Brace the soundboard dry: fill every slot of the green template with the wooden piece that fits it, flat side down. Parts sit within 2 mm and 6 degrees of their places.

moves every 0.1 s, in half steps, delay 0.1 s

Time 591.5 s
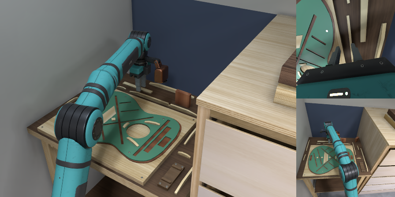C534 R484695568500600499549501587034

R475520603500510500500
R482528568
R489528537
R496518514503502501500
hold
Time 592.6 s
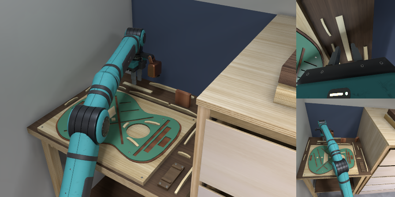C534 R479701589500600500555500583034

R501536497
R499534498
R499526498
R499518498
hold
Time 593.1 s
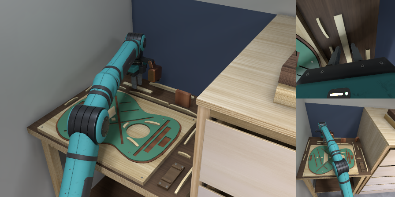C534 R479708589500600500555500583034

hold
hold
hold
R499498498500500500466
hold
hold
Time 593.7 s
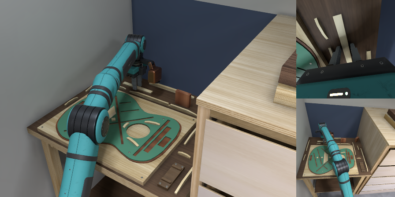C534 R479709589500600500555500583021

hold
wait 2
R501482495
R504466486500498500500
R510442457500486500500
R517428423500470500500
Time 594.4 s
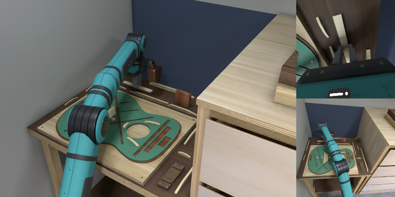C534 R480706588500600500555500584019

R526432383500452500500
R532446356500440500500
R534466341500430500500
R536482335500426500500
R537490334500426500500
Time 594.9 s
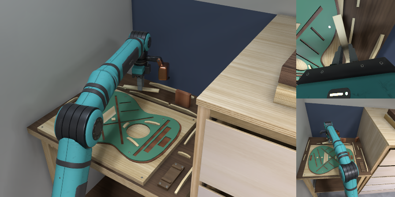C534 R486695559500600500513500599019

R537496334500426500500
R536496333499426498500
R536496333499424498500
R536496333499424498500
R537496334500424500500
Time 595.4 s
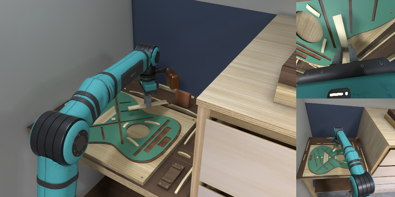C534 R493695527500600500465500594019

R537498334500426500500
R535500338500428500500
R531508355499436498500
R526518378499448498500
R517526418499466498500
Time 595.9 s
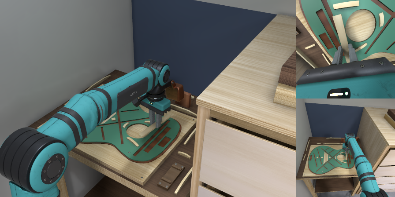C534 R501696494500600500423500564019

R509528453
R502520480
hold
hold
hold
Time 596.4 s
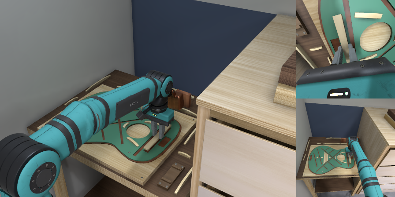C534 R503700486500600500417500555019

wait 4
R498502497498500501500
R498506497498500504500
R498512497496500505500
R497512499
R498508501
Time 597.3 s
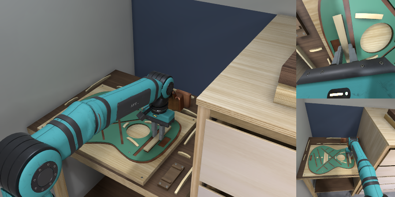C534 R503702486498600498417500555019

R502504503
R502504503503500498500
R501506502505500497500
hold
R501502502502500496500
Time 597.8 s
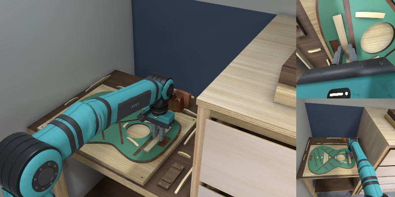C534 R503703486499600499417499555019

hold
hold
hold
R500500500502500499510
R499500498502500499508
hold
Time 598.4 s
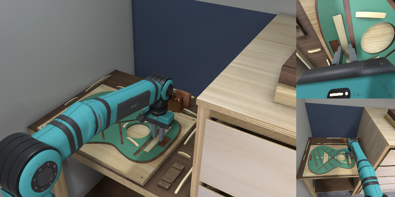C534 R503704486500600499417500555022

hold
hold
hold
R498486501
R502472511500504500500
R506456543500516500500
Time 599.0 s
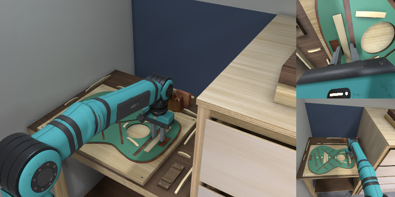C534 R503703487500600500417500555027

R513450578500534500500
R519456612500552500500
R523466635500564500500
R524480644500570500500
R525490650500574500500
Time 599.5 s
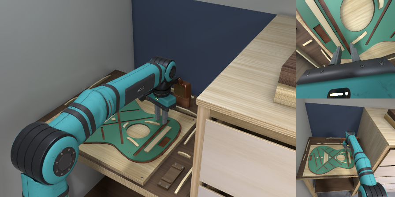C534 R507694506500600500437500578027

R524496651500574500500
R525498653502574499500
R526498652502574499500
R525498650502574499500
R525498650500576500500
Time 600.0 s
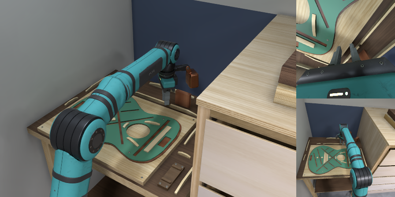C534 R513694538500600500486500599027

R525500650500574500500
R524500648500574500500
R522502645502570499500
R520510630502562499500
R518520610500550500500
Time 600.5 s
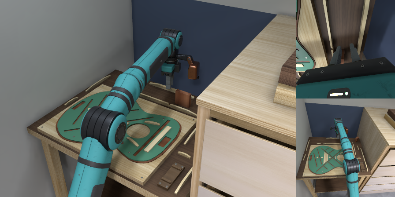C534 R519694572500600500543500590027

R511526575501532502500
R505528541
R500518516
R499506503502502499500
R498502501
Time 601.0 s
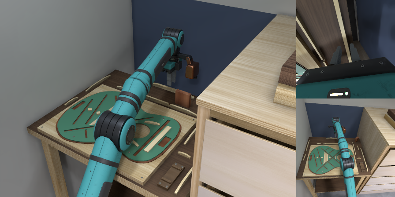C534 R521699582500600500555500583027

hold
R497496499500500500500
hold
hold
hold
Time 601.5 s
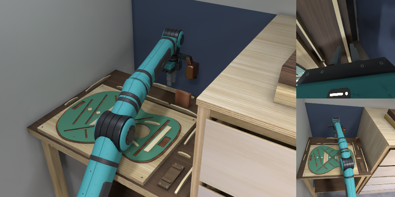C534 R521699582500600500556500583027

R498512497
R498526497
R498536497
R496534498
R497526499
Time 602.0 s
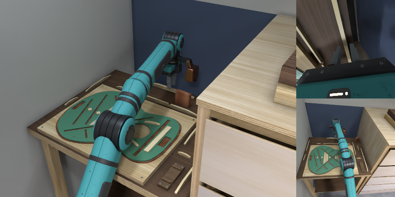C534 R521704582500600500556500583027

R497520499
hold
hold
hold
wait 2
R498498497500500500473
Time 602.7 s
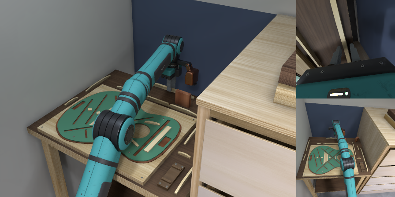C534 R521708582500600500556500583027

hold
hold
R497496499
hold
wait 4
R498482497
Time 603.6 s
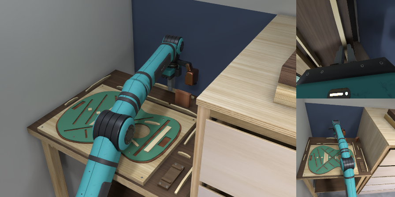C534 R521708582500600500556500583011

R497464495
R493434481500494500500
R488410460500486500500
R481398428500470500500
R475402401500456500500
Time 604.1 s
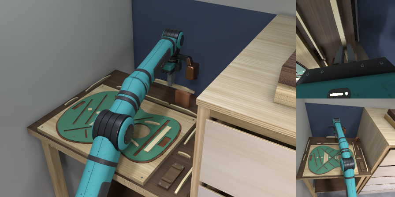C534 R520695577500600500549500587011

R469422379500442500500
R465444365500434500500
R463466357499428498500
R463482355501428497500
R462492353502426499500
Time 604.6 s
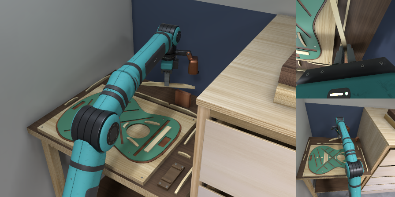C534 R514684553500600500510500600011

R462496353500428500500
R462496353500426500500
R462496353499426498500
R462502353500426500500
R463508355500428500500
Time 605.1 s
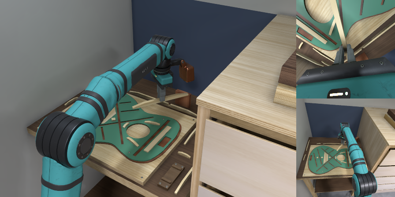C534 R506684522500600500457500590011

R463524357500428500500
R465538365500432500500
R470552385499446498500
R477560414500462500500
R486556448
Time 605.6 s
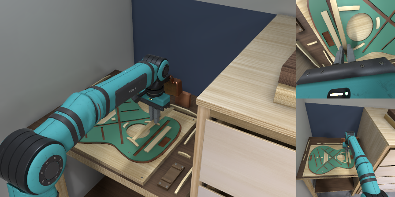C534 R499691494500600501420500560011

R491544473498492501500
R496524489
hold
R499500498
hold
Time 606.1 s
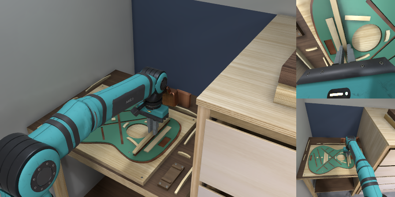C534 R498699490500600500417500556011

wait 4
R499502498
R498508497497500499500
R498512497
R497512499
R499508503498500501500
R502504503
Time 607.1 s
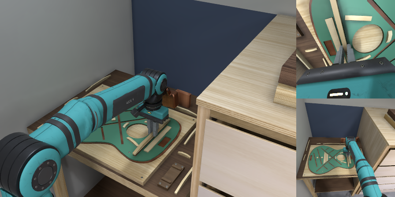C534 R498701490500600499417501556011

R502504503502500499500
R501506502503500498500
hold
R501504502
hold
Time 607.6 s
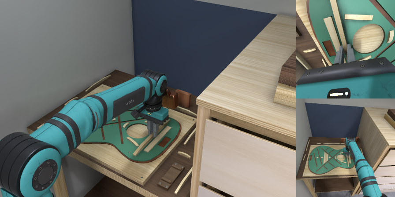C534 R498702490500600500417501556011

hold
hold
R500500500500500500510
R499500498500500500508
R498500497
hold
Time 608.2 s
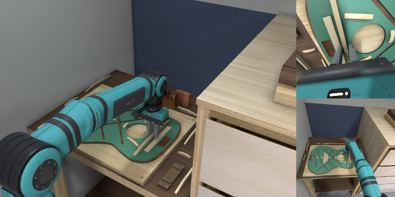C534 R498703490500600499417501556019

hold
hold
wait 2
R499482498
R497468502
R484456524
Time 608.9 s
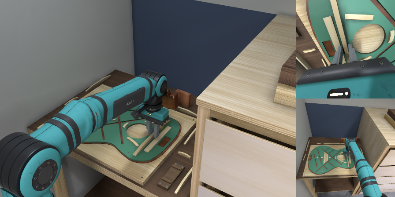C534 R498701490500600500417501556019

R465456551
R445468588503500501500
R430484613502500503540
R421494630502500503540
R417498635502500503540
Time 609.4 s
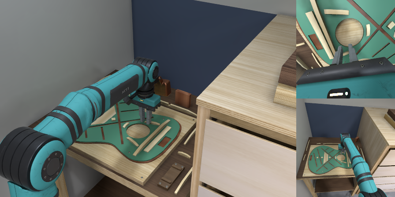C534 R489695505500600500417500556019

R415498636505500504540
R415498636505500504540
R417498635505500504540
R418498636503500505530
R418498636503500505500
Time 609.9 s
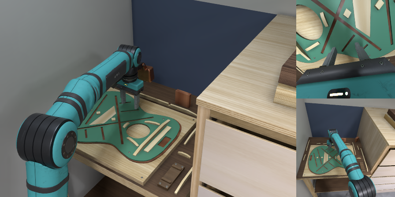C534 R472695534498600502417497556066

R416498637503500505500
R416498637
R417498635505500504500
R418498636505500504500
R417498635
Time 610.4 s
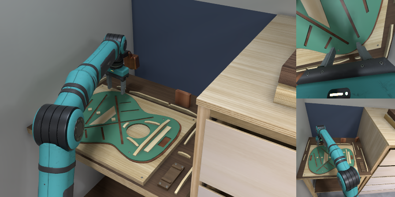C534 R455695563495600503417494555066

R418500636503500505500
R420502633503500505500
R430510618
R441520597502500503500
R460526563
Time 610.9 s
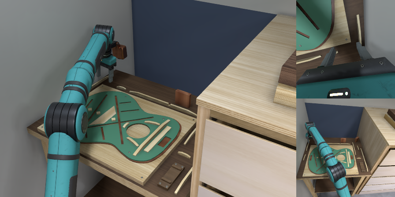C534 R439696591492600505417491555066

R479526535
R493516511
hold
hold
hold
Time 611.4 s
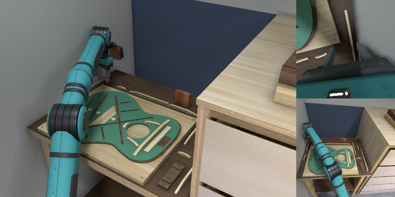C534 R435701597492600505417490555066

hold
hold
R503498498
hold
hold
R502496496
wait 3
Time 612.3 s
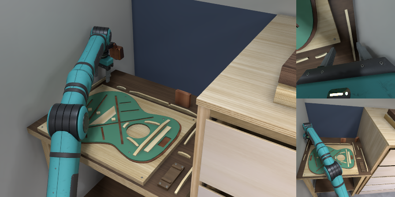C534 R435701597492599505417490555066

R501512497
R501524497
R501534497
R500536500
R500528500
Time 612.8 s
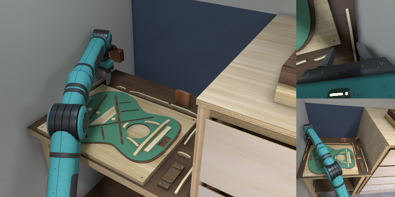C534 R435706597492599505417490555066

R501520497
R501510497
hold
hold
hold
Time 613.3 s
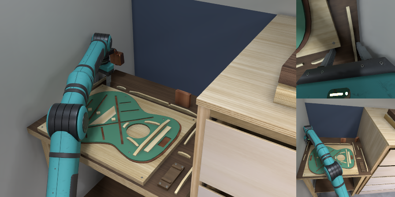C534 R435709597492599505417490555066

hold
R501496497500500500460
R501496497500500500460
R501496497502500499460
R502498499502500499471
hold
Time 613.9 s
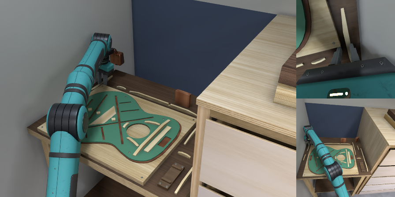C534 R435708597492599506417490555014

hold
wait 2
R502486499
R503470501
R513452514498500497500
R520446526496498493527
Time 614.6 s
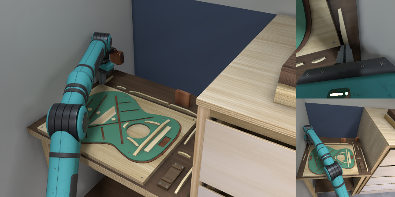C534 R435707597492600506417490555004

R522468529
R518492522495498496500
R512502512
R506502503499500498500
hold
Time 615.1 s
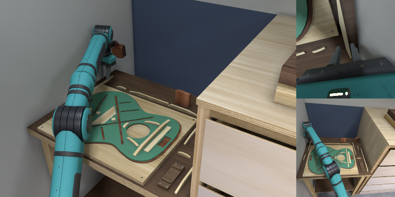C534 R439702602495600503416494554031

hold
hold
hold
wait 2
R501508497
R501522497
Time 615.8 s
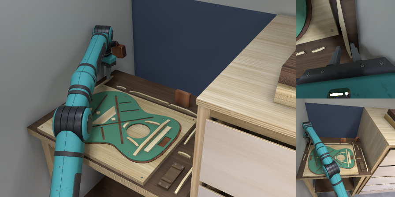C534 R439702602496600503416495555031

R501532497
R501532497
R502524499
R501518497
hold
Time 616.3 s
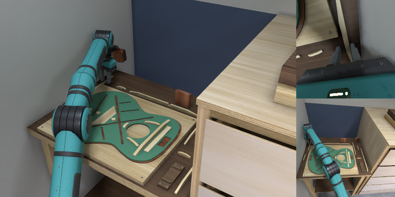C534 R439708602496600503416495555031

hold
hold
hold
R502498499500500500480
hold
hold
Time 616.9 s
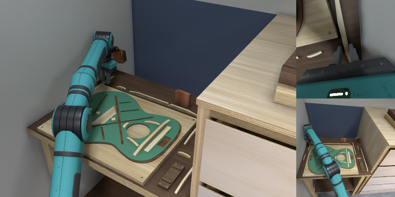C534 R439709603496600503416495555014

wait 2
R501498497500500500497
R501498497500500500497
R501498497500500500497
R501498497500500500497
R501498497500500500497
R501494497500500500497
R501482497500500500497
R501464497500500500497
R504430495500500500506
R516402491499500498490
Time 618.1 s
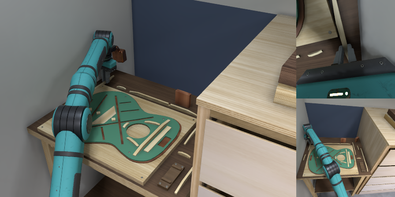C534 R439707603496600503416495555014

R552396474491500484500
R591412454480500470500
R628444437468502454500
R649470426461502446500
R658484421457502439500
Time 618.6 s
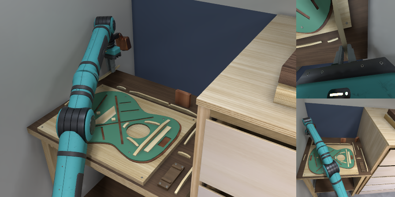C534 R451690597509599495417511554013

R660490420456502437500
R658488421456502437500
R658488421456502437500
R658484421456502437500
R656482422456500437500
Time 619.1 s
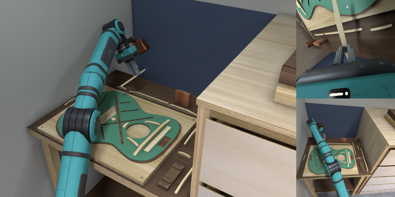C534 R484688581548581466433558546013

R655482425458500436500
R654482426458500436500
R650482428458500436500
R645482431457500439500
R627492440462498448500
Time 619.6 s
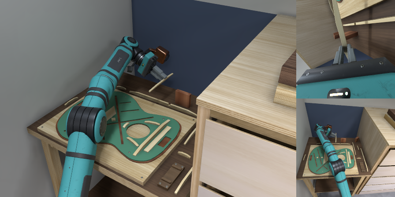C534 R516684566575540447467592523013

R605506450470498457500
R569520467482498473500
R539526479
R516526491
R504524495
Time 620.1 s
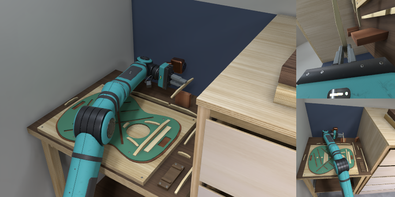C534 R536686556582508443494600505013

R501518497
R499514498
hold
hold
hold
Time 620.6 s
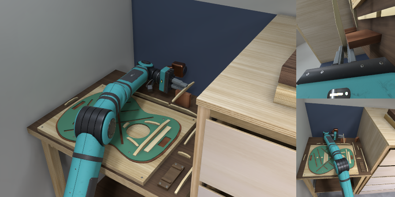C534 R537690556582507443494600504013

hold
hold
hold
R497498499
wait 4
R499496498500500500510
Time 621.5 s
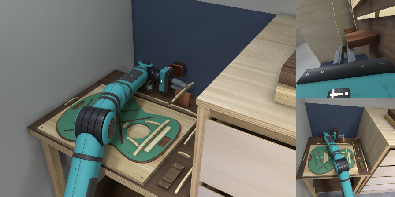C534 R536691556582507443494600504013

R499496498500500500509
hold
hold
R494498501
R487496505
R478496510
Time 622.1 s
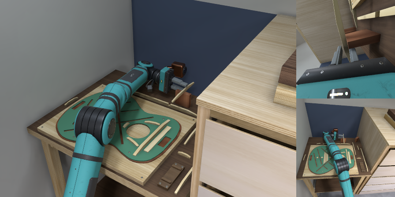C534 R536690556582507443494600504022

R472496516
R474496515
hold
hold
hold
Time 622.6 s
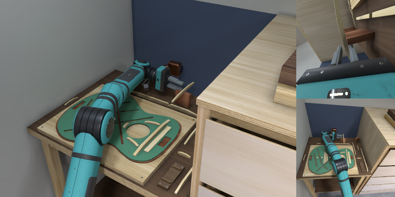C534 R532690559582507443494600504022

hold
R499480498
R498462497
R494438494498500508500
R489426493496498521500
R483438491490494543500
